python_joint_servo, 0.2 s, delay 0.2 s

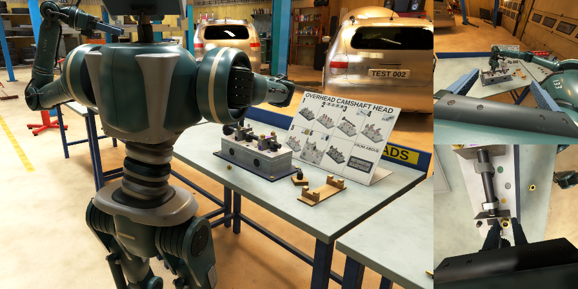R joints 77 10 -76 62 -106 94 159, 556 -42 155, -1 0 -100, -95 32 0, 25. L joints 17 66 61 132 -47 88 7, 239 270 531, 55 -77 -31, -81 -58 0, 110. Torso joints 487. Base. Camera -661 -530 554, 84 41 -35, 43 -90 -1
right.servo_j([1.345, 0.167, -1.332, 1.089, -1.857, 1.644, 2.780])
right.gripper.move(0.025)
left.servo_j([0.288, 1.159, 1.066, 2.310, -0.829, 1.530, 0.129])
left.gripper.move(0.110)
torso.move(0.487)
base.move(0.000, 0.000, 0.000)

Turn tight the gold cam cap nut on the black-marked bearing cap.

right.servo_j([1.367, 0.170, -1.376, 1.088, -1.821, 1.621, 2.167])
